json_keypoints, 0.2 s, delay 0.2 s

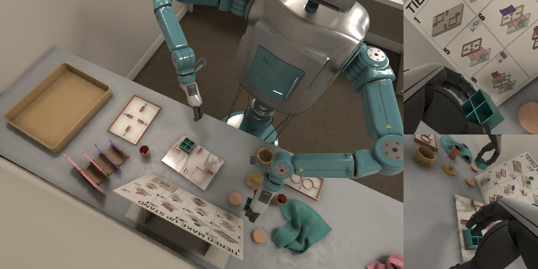R 399 -179 135, 0 0 -100, 54 84 0, 66, tips 15 6 124, 24 87 125, 6 87 125. L 563 231 107, 0 0 -100, -96 -27 0, 45, tips 15 -16 124, 24 -76 126, 7 -76 125. Base. Camera 835 147 1009, -38 -24 -90, -63 78 6
{"right": {"points": [399.0, -179.2, 255.3, 375.7, -215.5, 135.3, 422.4, -143.1, 135.3], "thumb": [15.1, 5.9, 124.5], "index": [24.3, 86.8, 125.4], "middle": [6.0, 87.3, 125.4]}, "left": {"points": [563.3, 230.7, 227.3, 532.2, 222.1, 107.3, 594.6, 239.8, 107.4], "thumb": [15.2, -16.4, 124.3], "index": [23.7, -76.2, 125.5], "middle": [6.8, -76.3, 125.3]}, "base": [0.0, 0.0, 0.000]}

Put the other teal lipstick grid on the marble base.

{"right": {"points": [398.9, -179.3, 255.0, 375.5, -215.5, 135.0, 422.4, -143.0, 135.0], "thumb": [14.9, 6.0, 124.5], "index": [24.3, 87.0, 125.4], "middle": [6.0, 87.5, 125.4]}, "left": {"points": [563.2, 231.2, 227.3, 539.3, 224.3, 107.3, 587.3, 238.0, 107.3], "thumb": [16.1, -32.7, 121.5], "index": [22.9, -67.6, 124.4], "middle": [6.5, -67.6, 123.4]}, "base": [19.0, -48.5, 0.077]}
